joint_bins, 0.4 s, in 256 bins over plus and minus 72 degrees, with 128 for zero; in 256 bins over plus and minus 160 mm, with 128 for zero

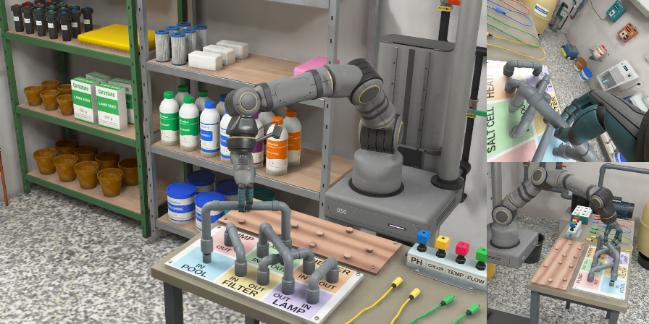R joints -11 38 -45 66 51 72 -66, 576 -86 1024, -15 -9 -99, 85 50 -17, 15, tips 12 24 105, 18 51 105, 4 52 105. Torso joints 514. Base. Camera 1722 659 1752, -76 -50 -42, -55 84 0

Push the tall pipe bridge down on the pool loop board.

126 128 127 130 126 126 129 1 128 128 128 128 128 128 128 128 128 128 128 128 128
